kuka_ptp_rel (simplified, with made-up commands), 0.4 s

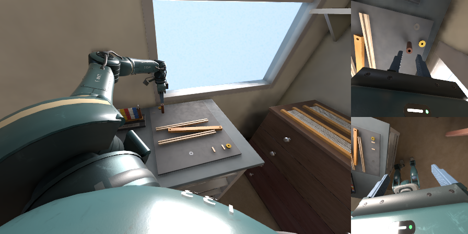R joints 149 30 -117 91 -41 98 -128, 390 -145 473, 0 0 -100, 0 -100 0, 110. L joints 103 67 -124 58 -74 74 -44, 461 595 122, -1 1 -100, 51 86 0, 36. Torso joints 454. Base. Head 47 42. Camera 86 61 549, 51 54 -67, 73 -68 0

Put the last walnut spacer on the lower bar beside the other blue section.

L: PTP_REL {A1 -3.03, A2 -0.72, A3 0.25, A4 -1.08, A5 1.05, A6 -2.39, A7 -0.55}
